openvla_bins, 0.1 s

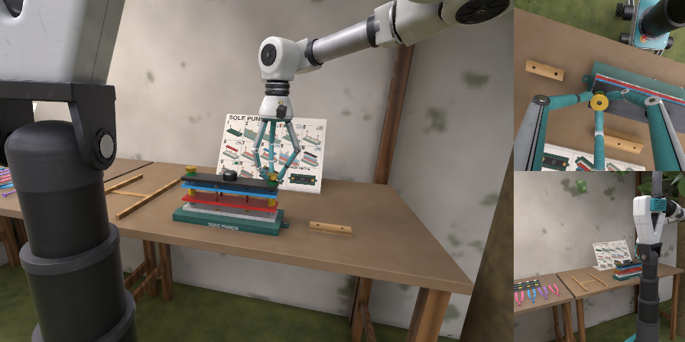R 42 11 680, -3 96 29, -90 -15 41, 25, tips 0 -18 199, 16 10 199, -17 9 199. Base. Camera 351, 4 -96 -29

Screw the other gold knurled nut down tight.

128 128 128 128 125 127 38 128 126 128 131 129 129 125 130 129 128 128 128
